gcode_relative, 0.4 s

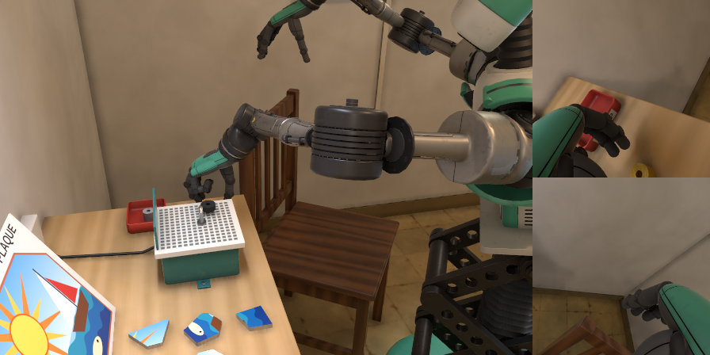R 572 -148 296, 0 0 -100, 100 0 0, 96, tips 15 -12 123, 21 106 124, 4 106 125, -13 107 122, -28 104 102. L 622 171 55, 0 1 -100, -100 -4 0, 46, tips 15 -16 124, 23 -77 125, 7 -77 126, -10 -40 65, -21 -39 59. Camera 177 990 593, 32 -82 -47, -93 -36 -1

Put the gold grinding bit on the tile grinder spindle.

T2 G91 G1 X-0.9 Y-0.5 Z-4.1 A0.0 B0.0 C0.0 S45.8
